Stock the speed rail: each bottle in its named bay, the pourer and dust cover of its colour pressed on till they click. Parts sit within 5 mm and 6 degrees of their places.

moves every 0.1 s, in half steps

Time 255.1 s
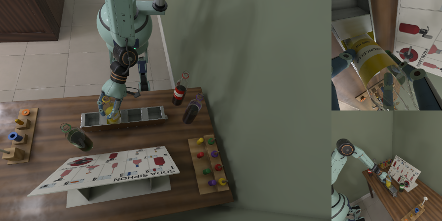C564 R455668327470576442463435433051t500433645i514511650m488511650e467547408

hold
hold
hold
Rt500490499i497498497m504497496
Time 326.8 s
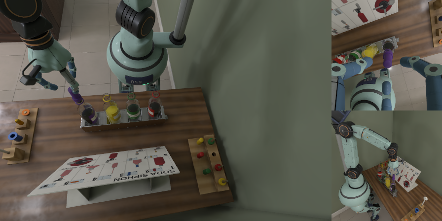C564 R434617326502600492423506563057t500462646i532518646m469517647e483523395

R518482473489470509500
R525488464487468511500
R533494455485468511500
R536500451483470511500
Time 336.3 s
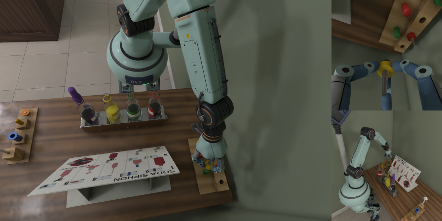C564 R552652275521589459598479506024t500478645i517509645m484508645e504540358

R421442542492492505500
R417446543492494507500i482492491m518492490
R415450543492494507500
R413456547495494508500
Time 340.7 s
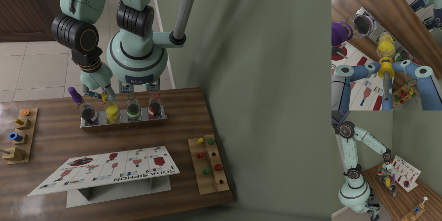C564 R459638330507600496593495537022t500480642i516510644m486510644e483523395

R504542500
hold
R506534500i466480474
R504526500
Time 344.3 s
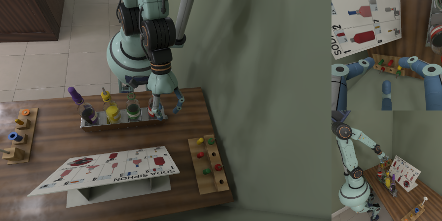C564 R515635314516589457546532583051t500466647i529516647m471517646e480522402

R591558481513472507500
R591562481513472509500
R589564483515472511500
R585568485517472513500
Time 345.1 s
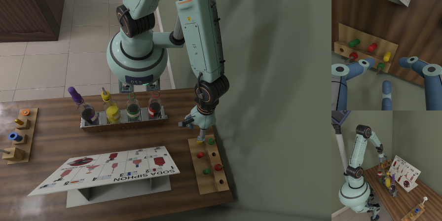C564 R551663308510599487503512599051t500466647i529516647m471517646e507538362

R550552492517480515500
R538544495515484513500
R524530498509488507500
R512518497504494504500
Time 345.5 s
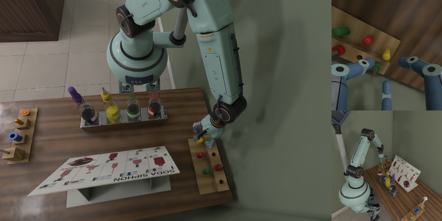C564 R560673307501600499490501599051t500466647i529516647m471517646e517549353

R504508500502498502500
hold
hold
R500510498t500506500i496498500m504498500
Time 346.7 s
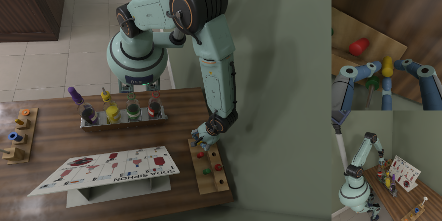C564 R561691307500600500489500599028t500481647i520512647m480512646e524560346

Rt500505500i496498500m504497500
Rt500505500i496497500m504497500
Rt500505500i496497500m504497500
Rt500501500i499500500m504498500
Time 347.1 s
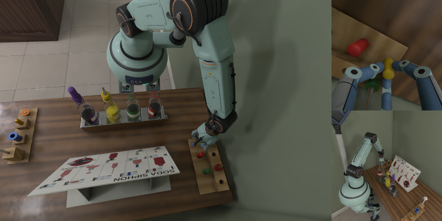C564 R561692307500600500489500599018t500486647i516510647m484509647e524560346

Rm502499500
R500498500t500506497i493495496m506497497
R500490500t500511495i487492493m510494494
R498480500t500511495i487492493m511494494
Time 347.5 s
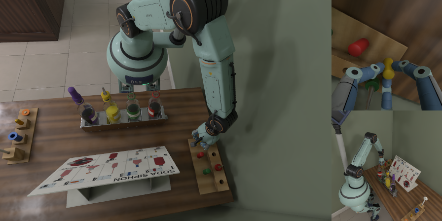C564 R561691307500600500489500599015t500487647i516509646m486508646e524559346

R498470502498502496500
R494462502493506492500
R484448503487512489500
R470432504481516485500
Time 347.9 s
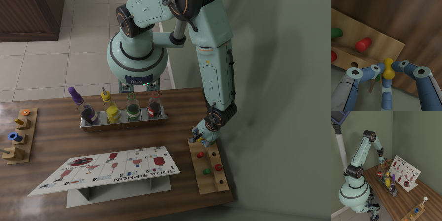C564 R560684307504600496492504600015t500488647i516509646m486508646e519551351

R454422506481518485500
R444418506481520485500
R438416507483520485500
R435418509485520487500t500510495i486491493m511493494
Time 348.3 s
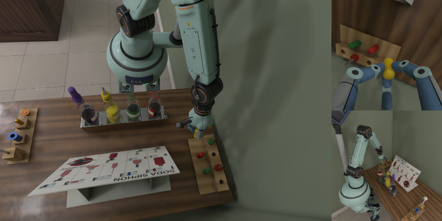C564 R548664308515596478510521597015t500488647i516509646m486508646e504536364

R431422509485520489500t500512494i484490492m513492493
R429424512487520491500t500513493i483489490m515491491
R427426512487522493500
R423430514489522493500
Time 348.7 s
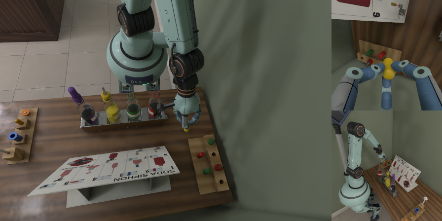C564 R532647310518592465527530592014t500488646i516509646m487508646e489526383

R419436516489522493500m514492492
R417440517490524495500
R415446519492524497500
R411450521494526496500
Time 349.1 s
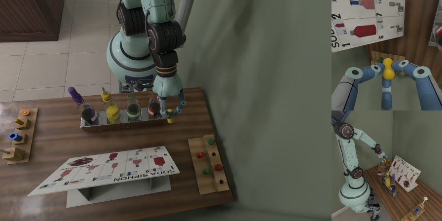C564 R514633314516588455544535583014t500488646i516509646m487508646e479522404

R410452523496526496500
R408454523502526500500
R406456523510528501500
R408458523518528503500
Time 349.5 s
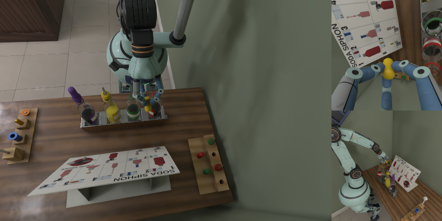C564 R494623319508588453561533572014t500488646i516509646m487508646e479523423

R410462523524526502500
R416468523528524502500
R420470522530524502500
R425476520532522501500
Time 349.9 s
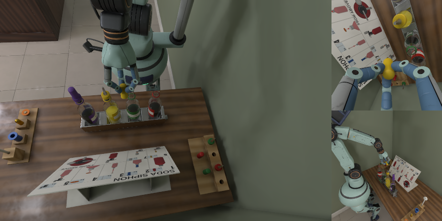C564 R477616324501594467572522566014t500488646i516509646m487508646e487524424

R433482517532520499500
R439488515532518497500
R453494510528516498500
R464498507522514500500
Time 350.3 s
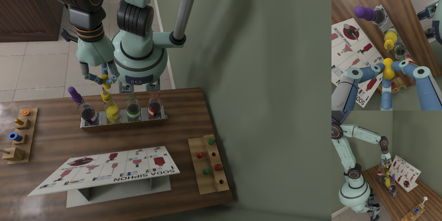C564 R462612329500600491582505557014t500488646i516509646m487508646e489522413

R478500506516510501500t501511495i486490492m512494494
R490502503510504499500t501509496i488492494m510496495
R494502500506502500500t501509496i487492493
Rt501509495m509495495
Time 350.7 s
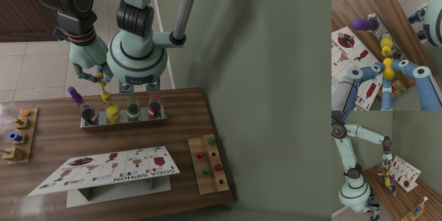C564 R459613330500600500585500553015t500488647i516509647m487508646e488522408

Rt501509495
hold
hold
R498508498
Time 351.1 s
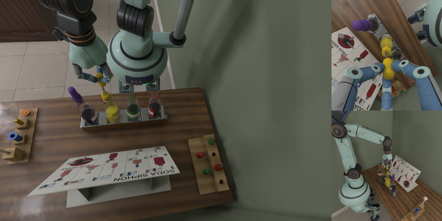C564 R458613330500600500585500553015t500488646i516509647m486508646e487522407

R496516496
R498524496
R500528498
R500526500
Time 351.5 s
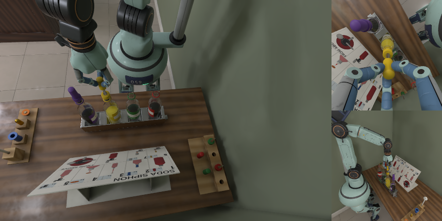C564 R458617330500600500585499553015t500488646i516509647m486508646e487522405

R500520500
R500512500
hold
hold
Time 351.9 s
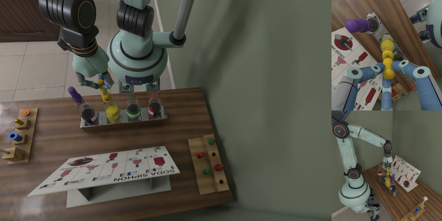C564 R458620330500600500585500553015t500488646i516509647m486508646e486522404

hold
R500506500t501514493i480488488m516491491
R500516500t501521488i472483480m524486483
R500524500t501521488m525486483
R500530500t501521487
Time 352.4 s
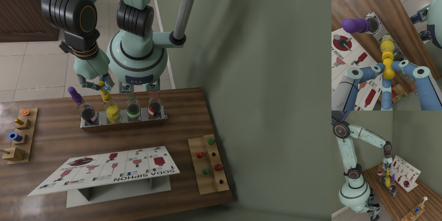C564 R458623330500600500585500553013t500489646i516509646m487507645e486522403

R500530500t501521488
R500524500t501521488i471483480
R500520500t501521488i471483479m523487484
R500528500t501523485i468481476m527485480
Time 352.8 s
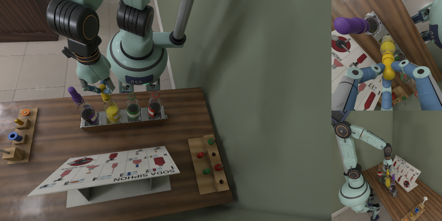C564 R458628330500600500585500553013t500489646i516509646m488507645e485522400

R500532500500500500500t500526482i466481473m530482475
R500534500t500528480i464479470m533481472
R500534502i464479471m532481473
hold
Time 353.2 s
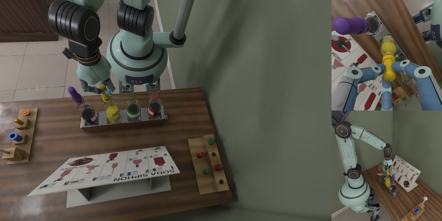C564 R458628329500600499585501553012t500490644i516509645m488507644e485522400

R500528502t500527482
R502520502
R502510502
R500500502
R500496502
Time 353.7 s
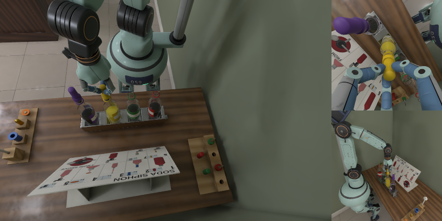C564 R458628329500600500585500553012t500490645i516509645m488507644e485522401

R500494500
R500492500t500523485i469482477m527485479
Rt500523486i469482478m527485480
Rt500525483i466480474m530483476
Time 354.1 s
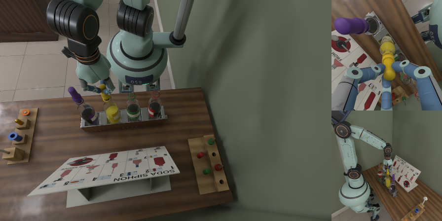C564 R458627330500600500585500553013t500489645i516509646m488507645e485522401

Rt500528481i463478470m533482472
Rt500522486i471483479m526485480
R500498500t500508496i489494495m510495495
Rt500499500i501501500m499501500
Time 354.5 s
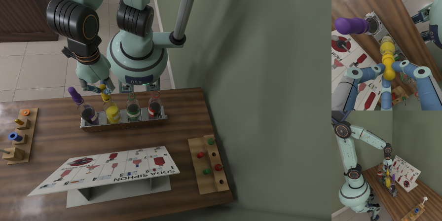C564 R458627330500600500585500553013t500489645i516510646m487507645e485522401

R500488500t500497500i503501500m498502500
R500476502t500495500i504502500m496502500
R500464502t500479500i514508499m485509500
R500456500t500477501i516509500m478513500
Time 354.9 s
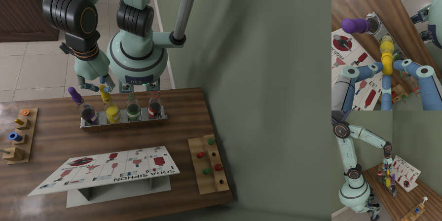C564 R458624330500600500585500553023t500484646i520512647m483509646e486522403

R504460500494494500500i511506500m485509500
R510470499488488503500m494504500
R524480496484482503500m500500501
R539488491480478502500
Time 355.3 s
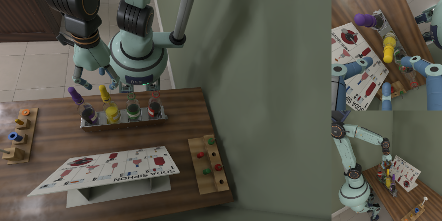C564 R459616329499600494582505558059t500463647i532519646m467519646e488522411

R557504487478476502500
R569520485478474502500
R579530482478472500500
R587534479478470500500
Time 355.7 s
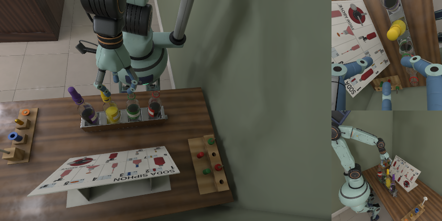C564 R475618325500597475567518572059t500463647i533519646m467519647e486523420

R589538479480470500500
R591542479484470497500
R590544477486472497500
R591544479490472499500
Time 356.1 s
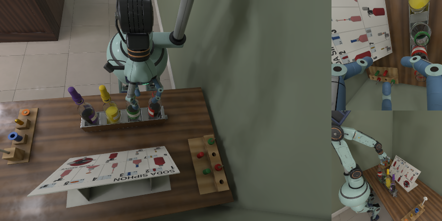C564 R492626321506594465552527581059t500463647i533519646m467519647e480522415

R591546481494470498500
R591548481496470498500
R589548481498472500500
R591548481500474502500
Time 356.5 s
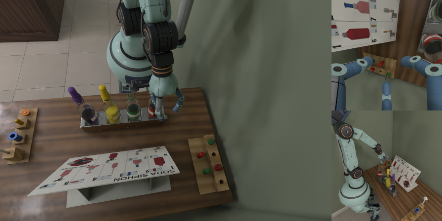C564 R514637316514592464531531590059t500463647i533519646m467519647e481522400

R591550481504474502500
R591550483506472504500
R589550483508474505500
R587552485511474507500
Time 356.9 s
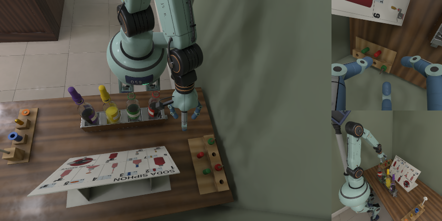C564 R534648312517594471511528596059t500463647i533519646m467519647e490526381

R589554485513474509500
R589554485513474511500
R587552485513474513500
R587554485513474515500
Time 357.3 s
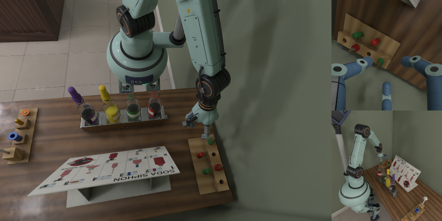C564 R554659309513598484489518598059t500463647i533519646m467519647e505536365

R583554487515474515500
R573552490515474513500
R558546491513478511500
R544538493509482509500
